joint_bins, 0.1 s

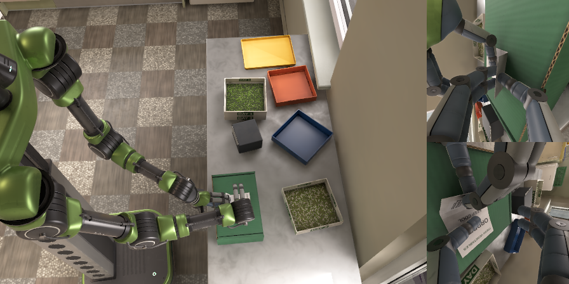R joints -7 24 62 13 -84 -81, 614 -20 124, 4 80 -60, 2 60 80, 59, tips 0 -36 145, 12 40 146, -12 40 147. L joints -38 4 84 -13 -71 38, 563 -37 110, 87 -4 -49, -49 2 -87, 0, tips 0 7 145, 12 -6 146, -12 -6 147. Torso joints 758. Base. Camera 512 -622 1634, 2 50 -87, 99 -12 -5

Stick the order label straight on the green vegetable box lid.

128 128 128 128 128 128 135 128 128 128 128 128 128 128 128 128 128 128 128 128 128 128 0 128 128 128 128 128 128 128 128 128 128 128 128 128
